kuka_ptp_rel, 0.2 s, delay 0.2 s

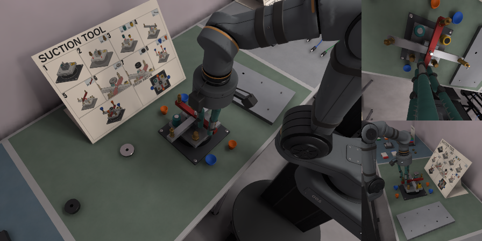R joints 67 -3 -4 123 -21 72 -54, 221 -357 102, -1 0 -100, -49 -87 1, 25. Torso joints 674. Camera 550 -136 675, -41 -41 -82, -71 70 0

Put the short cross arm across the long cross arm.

PTP_REL {A1 -0.09, A2 0.02, A3 -0.13, A4 0.35, A5 0.09, A6 -0.30, A7 0.18}
GRIP(0.8)
